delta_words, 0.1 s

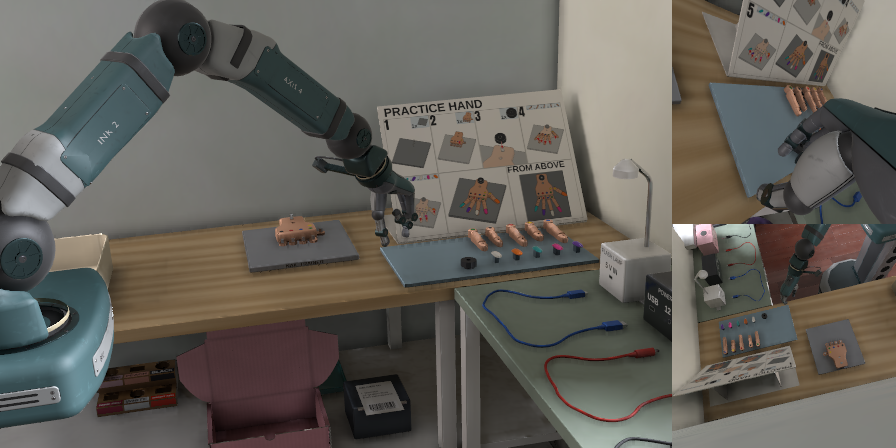R 77 493 1365, 1 100 0, 73 -1 69, 23, tips 15 20 124, 16 73 125, 6 43 74. Base. Camera 591, -2 32 95, 100 6 0

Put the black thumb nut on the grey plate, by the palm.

R right 1 down 1 tipaway 0 open 1t500500500i500501500m500500501 B538500509
